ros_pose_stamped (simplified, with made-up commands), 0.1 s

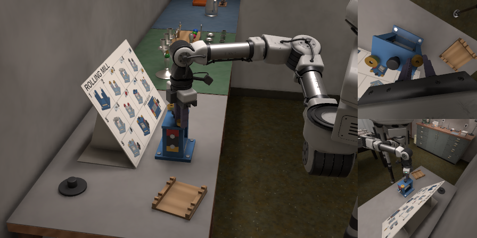R 685 -120 147, 0 0 -100, -80 60 0, 28. Base. Camera 227 910 788, 36 -79 -49, -91 -42 1
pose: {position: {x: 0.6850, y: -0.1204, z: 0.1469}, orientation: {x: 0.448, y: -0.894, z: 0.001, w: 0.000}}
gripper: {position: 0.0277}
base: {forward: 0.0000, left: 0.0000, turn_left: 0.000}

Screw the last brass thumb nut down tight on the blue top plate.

pose: {position: {x: 0.6847, y: -0.1202, z: 0.1471}, orientation: {x: 0.400, y: -0.916, z: 0.001, w: 0.000}}
gripper: {position: 0.0427}
base: {forward: 0.0000, left: -0.0001, turn_left: 0.000}
